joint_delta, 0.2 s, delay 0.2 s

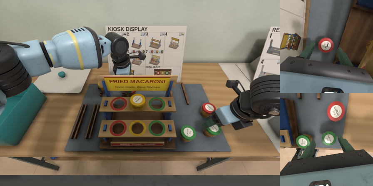R joints 122 71 -108 136 -103 75 -127, 380 -283 105, 17 5 -98, 26 -97 0, 74. L joints 114 16 -100 70 100 -73 -37, 585 48 97, 0 -17 -99, -100 0 0, 74. Torso joints 434. Base. Head 0 50. Camera 175 0 521, 64 0 -77, 0 -100 0

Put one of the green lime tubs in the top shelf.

R490516494500485493488500 B500500500 E500500
